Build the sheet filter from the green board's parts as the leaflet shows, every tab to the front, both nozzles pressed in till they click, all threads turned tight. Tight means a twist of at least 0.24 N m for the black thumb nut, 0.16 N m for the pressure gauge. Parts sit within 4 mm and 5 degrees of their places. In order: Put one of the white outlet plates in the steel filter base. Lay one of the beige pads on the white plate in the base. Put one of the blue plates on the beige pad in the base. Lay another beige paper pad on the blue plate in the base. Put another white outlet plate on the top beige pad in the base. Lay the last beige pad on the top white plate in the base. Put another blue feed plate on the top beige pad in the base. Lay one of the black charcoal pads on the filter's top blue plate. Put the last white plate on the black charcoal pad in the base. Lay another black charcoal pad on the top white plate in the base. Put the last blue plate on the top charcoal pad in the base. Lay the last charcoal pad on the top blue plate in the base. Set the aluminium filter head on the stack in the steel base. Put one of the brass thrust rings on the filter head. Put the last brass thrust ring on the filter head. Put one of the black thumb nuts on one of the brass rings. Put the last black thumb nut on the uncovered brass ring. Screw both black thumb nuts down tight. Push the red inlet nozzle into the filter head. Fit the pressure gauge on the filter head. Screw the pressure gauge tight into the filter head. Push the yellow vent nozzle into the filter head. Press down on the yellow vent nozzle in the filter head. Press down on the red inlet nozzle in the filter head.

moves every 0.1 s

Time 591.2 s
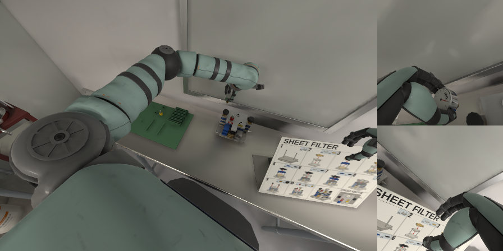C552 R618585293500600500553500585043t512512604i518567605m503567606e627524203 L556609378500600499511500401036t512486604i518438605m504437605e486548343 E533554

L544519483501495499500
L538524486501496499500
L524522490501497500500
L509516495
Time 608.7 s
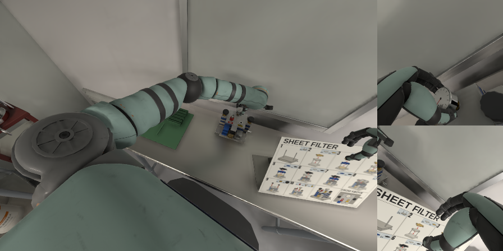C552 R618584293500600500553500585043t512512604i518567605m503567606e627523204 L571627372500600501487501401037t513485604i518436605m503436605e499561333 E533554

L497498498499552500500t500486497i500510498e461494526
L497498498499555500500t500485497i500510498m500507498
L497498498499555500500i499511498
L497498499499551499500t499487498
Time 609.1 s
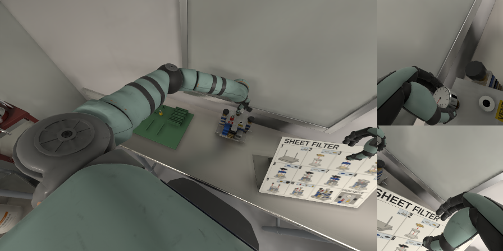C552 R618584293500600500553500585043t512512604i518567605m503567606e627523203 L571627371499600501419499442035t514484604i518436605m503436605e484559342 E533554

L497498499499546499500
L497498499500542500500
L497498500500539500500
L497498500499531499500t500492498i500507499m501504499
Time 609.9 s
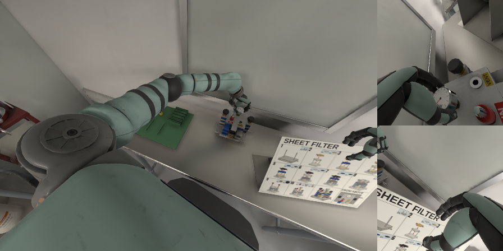C552 R618584293500600500553500585043t512512604i518567605m503567606e627523203 L571627371499600501401499488039t513486604i518434605m503434605e483567340 E533554

L498498499500460499500t500502500i500498500m500497500e495474508
L499499499500457499500t500507500i500494500m500494500
L499499499499453500500t500506500i500493500e511493497
L500499499500447500500i500495500m500497500
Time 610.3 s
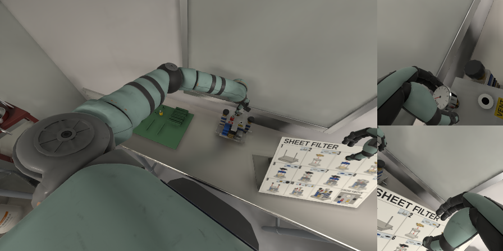C552 R618584293500600500553500585043t512512604i518567605m503567606e627523204 L571627371499600499430499428051t513491605i518427605m503429605e484559342 E533554

L500498500501443499500i500500501
L501497500501442499500t500498500i500502500m501501500
L500497500501449500500t500494500i500505500m501505500
L499498498501459501500i500503500
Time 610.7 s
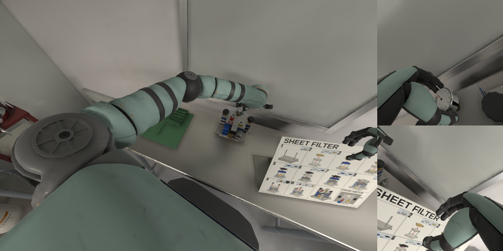C552 R618584293500600500553500585043t512512604i518567605m503567606e627523203 L571626372501600500502500400046t513489605i518430605m504431605e498561334 E533554

L498499498500474501500i500505500m500505500
Lt500496500i500505500m500505500
Lt500496500i500505500m500505500
L497499499500499500500t500501500i500505500m500505500
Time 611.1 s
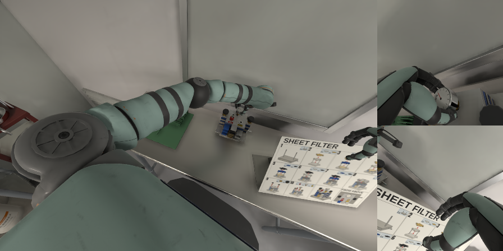C552 R618584293500600500553500585043t512512604i518567605m503567606e627523204 L571626372500600500518500402038t513486605i518435606m504436606e505562329 E533554

Li500505500m499500500
Lt500496499i500502499m500501499
L498498498500511500500t500489498i500505499m500503499
L498498498500525500500t500483497i500508498m500505498e478494520
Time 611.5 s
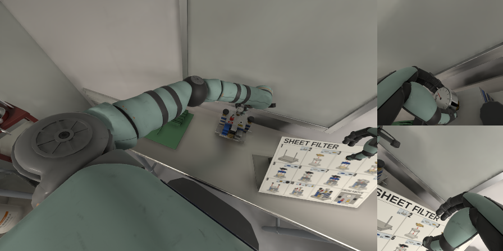C552 R618584293500600500553500585043t512512604i518567605m503567606e627523203 L571627372500600500512500401037t514486604i518436605m503436605e503562330 E533554

L498499499500539500500i500510499m500506499
L497499499499550500500i499510498
L497499499499555500500m501507499
L497499499499555500500i499511498e470499515
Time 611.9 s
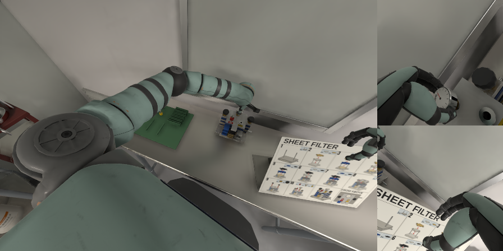C552 R618584293500600500553500585043t512512604i518567605m503567606e627523203 L571627371499600500436500423036t513484604i517436605m503436605e488560340 E533554

L497499499499552500500
L497498499500547499500
L497498500500544499500
L497498500499540500500
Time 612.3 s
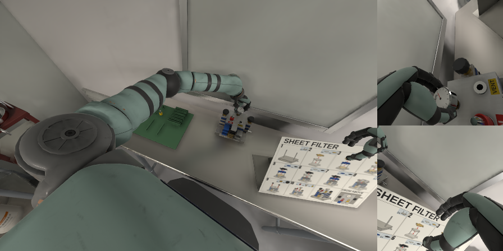C552 R618584293500600500553500585043t512512604i518567605m503567606e627523203 L571627371499600501402499482035t514484604i517436605m504436606e482563342 E533554

L497498500499534499500t500489498i500508499m500505499
L498499499499521499500t500496500i500503500m500502500
L498499499499505500500t499500500i500499500m500499500
L498498499500486500500t499501500i500498500m500498500
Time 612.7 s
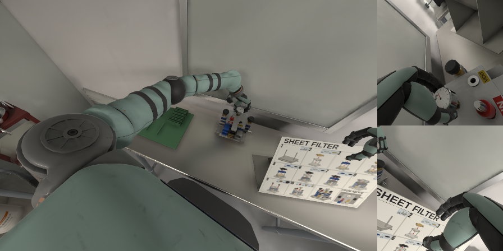C552 R618584293500600500553500585043t512512604i518567605m503567606e627523203 L571627371500600500400499504038t514486605i518435605m504435606e486568339 E533554

L498498499500471500500t500501500i500498500m500498500
L498499499500462500500t500502500i500498500m500498500
L498499499500458499500t500506500i500494500m500495500
L499499498500454499500i500494500
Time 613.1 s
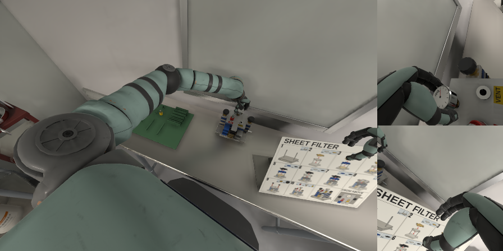C552 R618584293500600500553500585043t512512604i518567605m503567606e627523203 L571627371499600500410500456043t513488605i518432605m504432606e482560343 E533554

L500498499500448500500e518498492
L501497500500444500500i500499500
L501498500501442499500i500501500
L500498500501447500500t500494500i500505500m500505500
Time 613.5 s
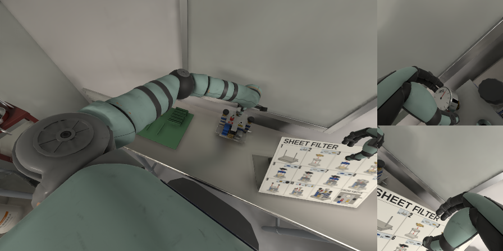C552 R618584293500600500553500585043t512512604i518567605m503567606e627523204 L571627372501600500481500402050t513492605i518428605m504429606e493561337 E533554

L499498499501456501500t500495500
L498498498501469501500i500505500m500506499
L497499498500485501500t499496500i500505500m500506499
Lt499496500i500505500m500506500
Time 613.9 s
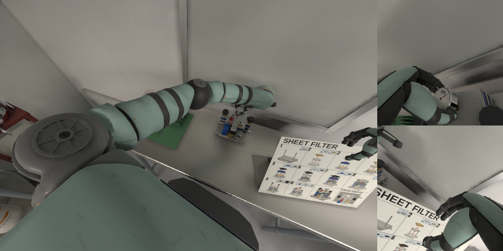C552 R618585293500600500553500585043t512512604i518567605m503567606e627523204 L571627372500600500518500402039t513487605i518435605m504436605e505563328 E533554

L497499499500500500500i500505500m500501500
L498499499500507500500t500501500i500501500
L498499498500520500500t500495499i500503499m500502499e482494517
L498499498500534500500t500489498i500507499m500505499
